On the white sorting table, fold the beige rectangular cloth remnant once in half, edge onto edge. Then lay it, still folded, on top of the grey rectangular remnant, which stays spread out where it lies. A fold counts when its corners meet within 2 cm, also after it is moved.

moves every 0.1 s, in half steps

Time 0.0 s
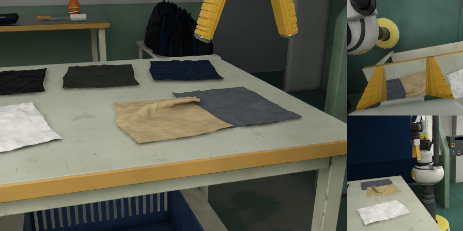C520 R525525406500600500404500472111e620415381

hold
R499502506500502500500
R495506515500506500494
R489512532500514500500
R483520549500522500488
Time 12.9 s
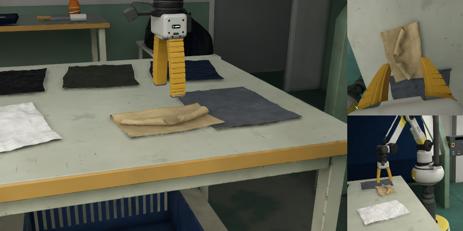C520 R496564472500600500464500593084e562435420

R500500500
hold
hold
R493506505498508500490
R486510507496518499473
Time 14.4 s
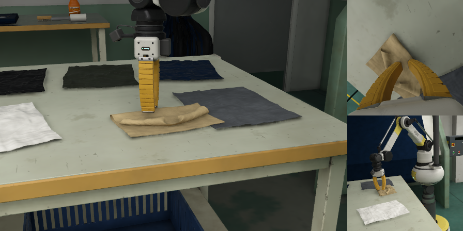C520 R485578479499600493514507599017e552450430

R500522500
R500516498500500500540
R498508489504500501540
R497502479506500499540
R498498473506500499540
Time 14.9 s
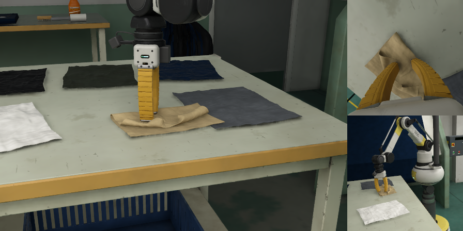C520 R485580476499600495514505599037e550450429

R498502473504500499540
R495504474502500498540
R496506472500500500537
R496508472500500500500
R497508475
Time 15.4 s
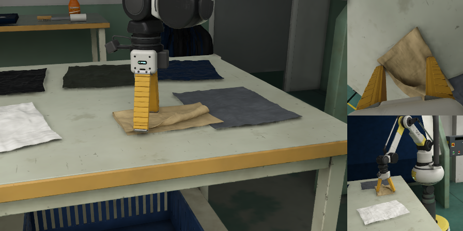C520 R484582469499600498514502599111e549449425

R497504485
R497502493500500500500
R500494500
R500482500
R503464503498498500500
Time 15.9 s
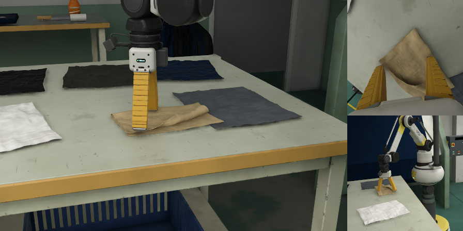C520 R484579467500600499514502599111e549447424

R505454505498492500486
R514462511498482500500
R520476519498472500474
R522486521498468500500
R523490524498466500463
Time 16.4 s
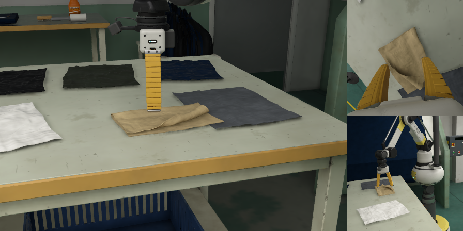C520 R488571471501600497495503600091e554442423

R526492522498466500500
R526492522500466500488
R524492522500466498500
R524492522498468498487
R523492524498468500500
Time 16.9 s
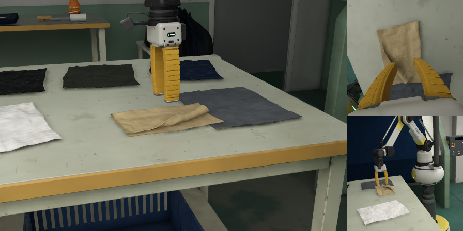C520 R495569477502600496463505593049e558441426

R525492524498466500487
R524492522498466498500
R524492522498466498487
R526490522498466500500
R524490522498468500491
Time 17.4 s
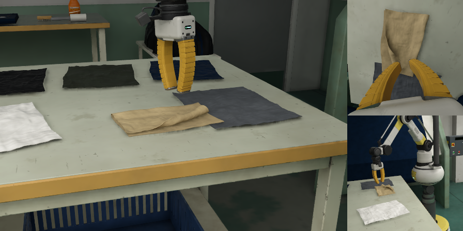C520 R501567483504600495436507576025e561440428

R518494518500474500500
R513496513500482500500
R509496506500488498500
R505498503500494498500
hold
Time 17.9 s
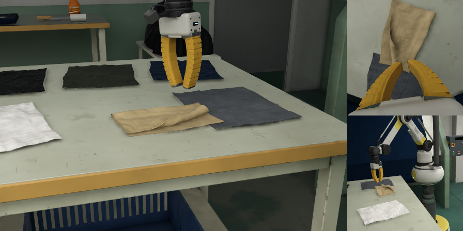C520 R505565486506600495424507565016e563440429

R500500502500500500500
hold
hold
R496510499500502500500
R492522498500506500500
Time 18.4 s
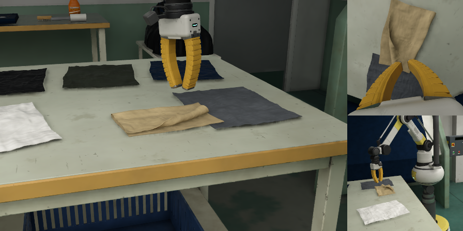C520 R505566486506600495424507565016e562440429

R488542499500510500500
R484554498500512500500
R488548499500508500500
R496540499
R500530500
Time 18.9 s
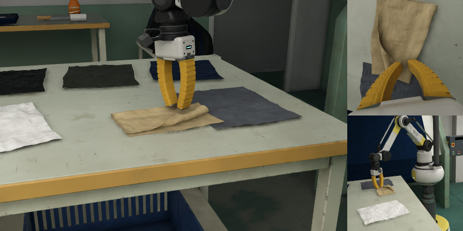C520 R502578486505600495429507570016e557447433

R500520500500500502540
R508508492502500502540
R518500483503500503540
R521498480503500503540
R518500482502500502540
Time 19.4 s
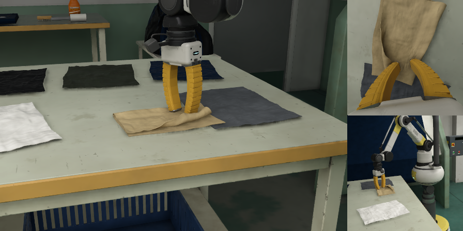C520 R505580483503600497429504571042e558446432

R518502482502500502540
R518504482500500500540
R518508482500500500540
R518512482500500500540
R511510488498500498540
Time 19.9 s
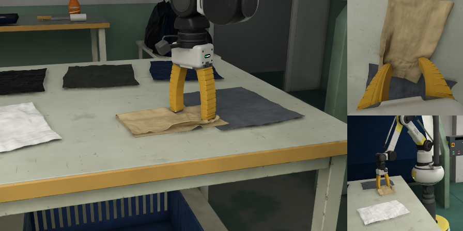C520 R510581478501600499429502571088e560442430

R503508497498500498534
R498498502
R500484502
R500466502498502500497
R497456503500504500486
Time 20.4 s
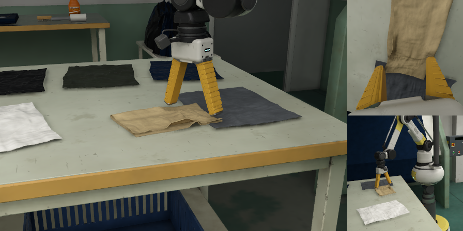C520 R510576478502600498430503571111e561441429

R492458517502514500500
R488466528502524500471
R484474537502530502500
R482478537502532502486
R482480537502532500500
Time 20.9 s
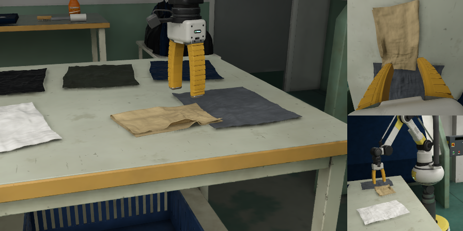C520 R506568486501600499450502586069e564438428

R482482537502530500493
R486486528502524502500
R492490517502514502500
R496494509502508500500
hold
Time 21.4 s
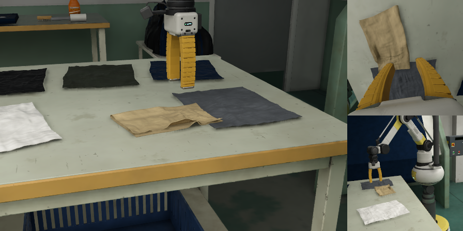C520 R503565492500600500464500593063e564440430

hold
hold
R498510500
R496524501
R491542502500498500500
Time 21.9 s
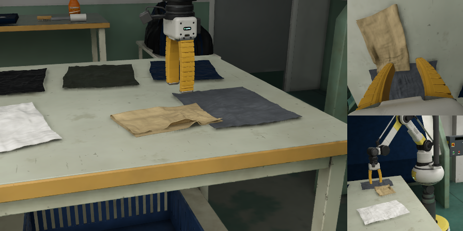C520 R503567492500600500464500593063e563441431

R491556502500496500500
R494554501
R498542500500500500476
R500528500500500500500
R500520498500500500460
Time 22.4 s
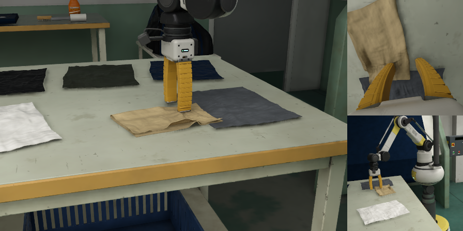C520 R502580492500600500463500593051e558448435

R505512489500500500460
R509504479500500500460
R509502477
R509502477
R509504479
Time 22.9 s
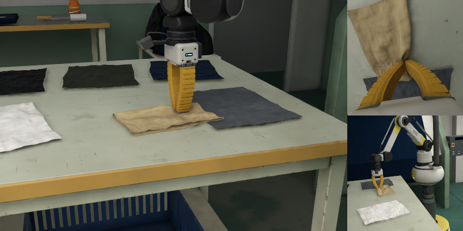C520 R504581487500600500463500593001e558447434

R508504483
R504504491
hold
R500502498
hold
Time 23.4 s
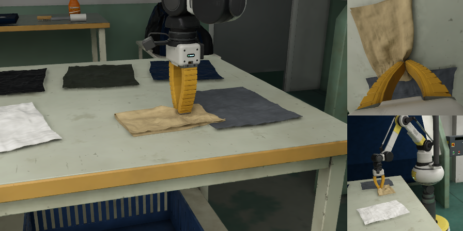C520 R504581485500600500463500593001e558446433

R500496500
R500490500
R504484499500502500500
R509478498500506500500
R521472497500516500500
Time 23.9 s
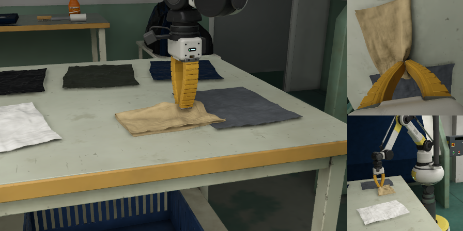C520 R506577485500600500466500594000e560443431

R532466493500524500500
R539462490500528500500
R537462490500528500500
R528472494500522500500
R517484498500512500500
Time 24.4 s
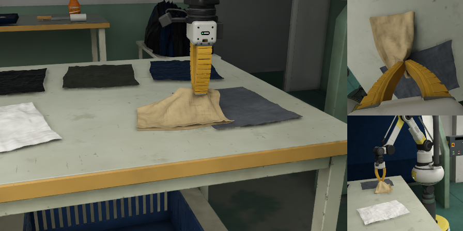C520 R515568482500600500488500599000e568435426

R508494500500506500500
R502498498
hold
R500498500
hold
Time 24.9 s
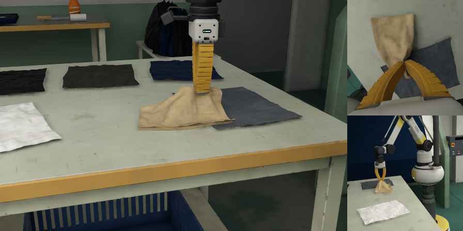C520 R515567482500600500490500599000e569434426

hold
hold
R509500504
R520500511
R537500518
R552500526
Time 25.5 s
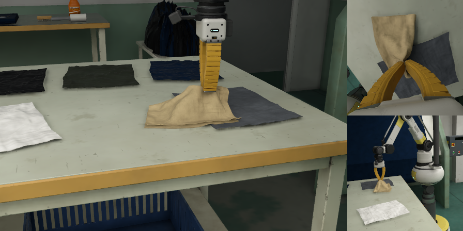C520 R521567485499600500490500599000e571433426

R566500537500498498500
R572500547
R575502551
R572502555500498500500
R562510553
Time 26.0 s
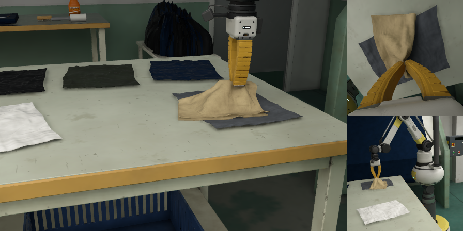C520 R540568498499600500488500599000e579433432

R551520548
R540532542
R526540532500498498500
R516540520
R508534508
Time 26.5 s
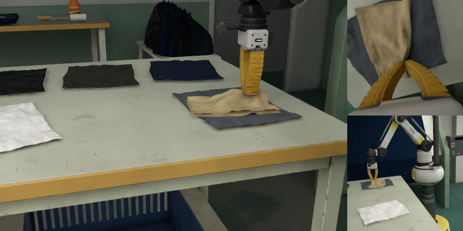C520 R548576507500600500487500599000e581440441

R505526497
R502518492500500500525
R501512494
R500508500500500500540
R499502512500500500540
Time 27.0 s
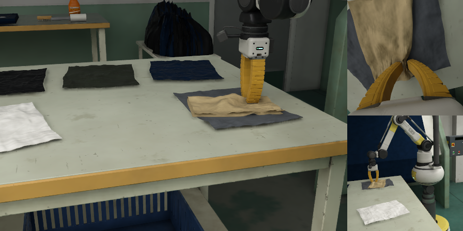C520 R549581507500600500486500599025e579442444

R497498524500500500540
R495498530
R495500532
R495500521
R498500508
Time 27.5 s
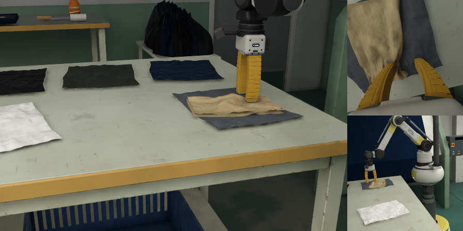C520 R548580513500600499486501599055e580444446

hold
hold
R500490500
R500478500
R500458498
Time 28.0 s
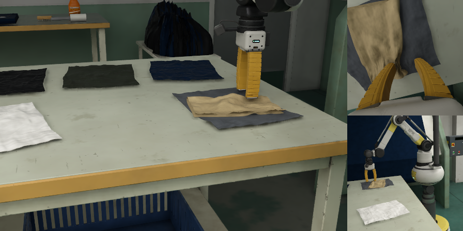C520 R548577513500600500486500599055e580443445

R498442498500500500508
R494432490
R490428481500500500530
R483424467
R477422458500500500540
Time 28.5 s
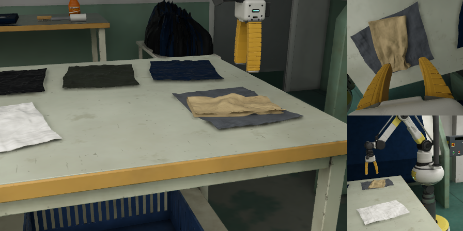C520 R545557508500600500486500599091e584432433

R475428458500500500522
R479442465500502500507
R487460477
R493478486500500500500
R495490493
